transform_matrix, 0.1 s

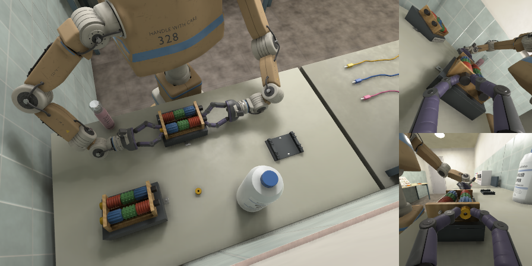R 274 -240 77, 26 97 0, 96 -26 -6, 16, tips 0 -16 145, 0 16 146. L 324 -52 74, -26 -97 0, -66 18 73, 15, tips 0 15 145, 0 -17 146. Base. Camera 704 -331 882, -37 24 -90, 55 84 0
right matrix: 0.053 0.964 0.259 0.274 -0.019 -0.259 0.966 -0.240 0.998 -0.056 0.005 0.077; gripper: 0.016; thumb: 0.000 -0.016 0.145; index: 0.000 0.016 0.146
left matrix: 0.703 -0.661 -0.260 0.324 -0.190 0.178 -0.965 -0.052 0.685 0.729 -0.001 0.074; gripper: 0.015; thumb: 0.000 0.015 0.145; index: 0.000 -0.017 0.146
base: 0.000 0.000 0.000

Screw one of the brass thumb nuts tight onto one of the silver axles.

right matrix: 0.033 0.965 0.260 0.274 -0.014 -0.259 0.966 -0.240 0.999 -0.035 0.005 0.076; gripper: 0.001; thumb: 0.000 0.015 0.127; index: 0.000 -0.027 0.116
left matrix: 0.704 -0.661 -0.261 0.324 -0.191 0.177 -0.965 -0.052 0.684 0.729 -0.001 0.073; gripper: 0.000; thumb: 0.000 -0.016 0.126; index: 0.000 0.028 0.116
